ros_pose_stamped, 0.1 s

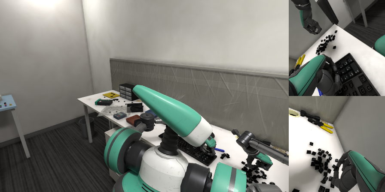R 511 -314 88, 1 1 -100, 60 -80 0, 4, tips 18 33 106, 18 60 107, 7 45 65, -10 43 57, -22 41 52. L 571 -69 23, 4 3 -100, 23 97 4, 3, tips 18 -34 106, 18 -60 108, 6 -45 64, -10 -42 57, -22 -41 52. Base. Camera -308 -188 702, 78 53 -33, 56 -83 -1
right_pose: {position: {x: 0.5107, y: -0.3139, z: 0.0877}, orientation: {x: -0.948, y: -0.317, z: -0.006, w: 0.001}}
right_gripper: {position: 0.0036}
right_thumb: {thumb_x: 0.0178, thumb_y: 0.0335, thumb_z: 0.1065}
right_index: {index_x: 0.0182, index_y: 0.0595, index_z: 0.1074}
right_middle: {middle_x: 0.0066, middle_y: 0.0446, middle_z: 0.0649}
right_ring: {ring_x: -0.0101, ring_y: 0.0427, ring_z: 0.0570}
right_little: {little_x: -0.0215, little_y: 0.0408, little_z: 0.0522}
left_pose: {position: {x: 0.5706, y: -0.0691, z: 0.0231}, orientation: {x: 0.115, y: 0.993, z: 0.019, w: 0.018}}
left_gripper: {position: 0.0035}
left_thumb: {thumb_x: 0.0180, thumb_y: -0.0336, thumb_z: 0.1062}
left_index: {index_x: 0.0185, index_y: -0.0595, index_z: 0.1076}
left_middle: {middle_x: 0.0062, middle_y: -0.0445, middle_z: 0.0642}
left_ring: {ring_x: -0.0100, ring_y: -0.0422, ring_z: 0.0574}
left_little: {little_x: -0.0217, little_y: -0.0410, little_z: 0.0524}
base: {forward: 0.0000, left: 0.0000, turn_left: 0.000}

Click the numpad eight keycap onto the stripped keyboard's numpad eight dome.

right_gripper: {position: 0.0000}
right_thumb: {thumb_x: 0.0175, thumb_y: 0.0374, thumb_z: 0.1050}
right_index: {index_x: 0.0188, index_y: 0.0566, index_z: 0.1059}
right_middle: {middle_x: 0.0066, middle_y: 0.0441, middle_z: 0.0652}
right_ring: {ring_x: -0.0103, ring_y: 0.0421, ring_z: 0.0572}
right_little: {little_x: -0.0209, little_y: 0.0404, little_z: 0.0527}
left_pose: {position: {x: 0.5707, y: -0.0677, z: 0.0145}, orientation: {x: 0.115, y: 0.993, z: 0.020, w: 0.021}}
left_gripper: {position: 0.0000}
left_thumb: {thumb_x: 0.0185, thumb_y: -0.0375, thumb_z: 0.1048}
left_index: {index_x: 0.0191, index_y: -0.0560, index_z: 0.1057}
left_middle: {middle_x: 0.0062, middle_y: -0.0446, middle_z: 0.0641}
left_ring: {ring_x: -0.0101, ring_y: -0.0425, ring_z: 0.0573}
left_little: {little_x: -0.0213, little_y: -0.0410, little_z: 0.0524}
base: {forward: 0.0001, left: 0.0002, turn_left: 0.000}
